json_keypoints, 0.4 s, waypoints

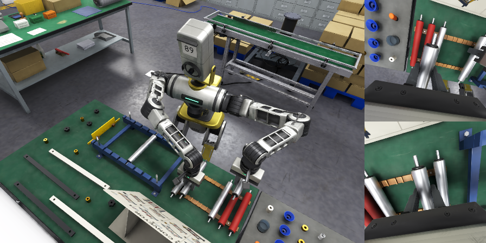R 447 148 62, 0 0 -100, -15 -99 0, 29. L 416 352 186, 0 0 -100, -14 -99 0, 29. Base. Camera 948 293 997, -65 -26 -71, -42 91 5
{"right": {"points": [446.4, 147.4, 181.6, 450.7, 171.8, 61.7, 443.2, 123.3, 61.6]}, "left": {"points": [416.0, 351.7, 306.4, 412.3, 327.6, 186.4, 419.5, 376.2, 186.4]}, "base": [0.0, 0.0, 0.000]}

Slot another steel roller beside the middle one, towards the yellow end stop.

{"right": {"points": [431.7, 96.8, 274.4, 433.3, 107.0, 154.4, 430.4, 87.1, 154.3]}, "left": {"points": [416.3, 255.6, 314.0, 414.7, 245.5, 194.0, 417.8, 265.3, 193.9]}, "base": [0.4, -0.2, 0.000]}
